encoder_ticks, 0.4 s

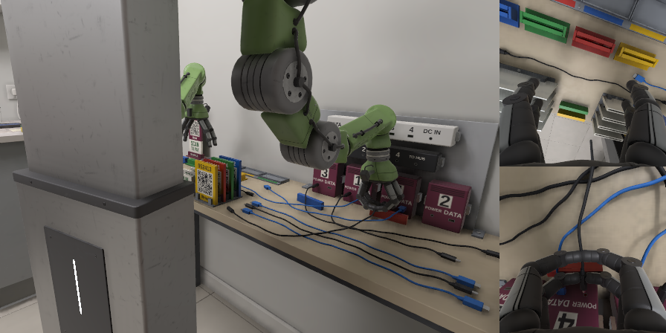R joints 18 -4 38 66 130 122 46, 484 -362 29, 0 -14 -99, 29 95 -14, 0, tips 18 -5 129, 18 4 129, -18 10 129, -18 -11 129. L joints 17 42 -20 98 76 -166 150, 559 342 143, 2 1 -100, 1 -100 -1, 126, tips 18 74 147, 18 -74 147, -18 -74 147, -18 74 147. Torso joints 735. Base. Camera -404 -408 367, 85 45 -26, 47 -88 2
2251,2007,2485,2800,3532,3431,2572,0,18,-5,129,18,4,129,-18,10,129,-18,-11,129,2238,2529,1816,3163,2908,165,3751,126,18,74,147,18,-74,147,-18,-74,147,-18,74,147,735,0,0,2048

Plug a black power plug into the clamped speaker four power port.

2251,2055,2454,2765,3549,3401,2593,0,18,13,114,18,-24,104,-18,-18,106,-18,18,106,2238,2529,1816,3164,2909,164,3752,126,18,74,147,18,-74,147,-18,-74,147,-18,74,147,735,0,0,2048
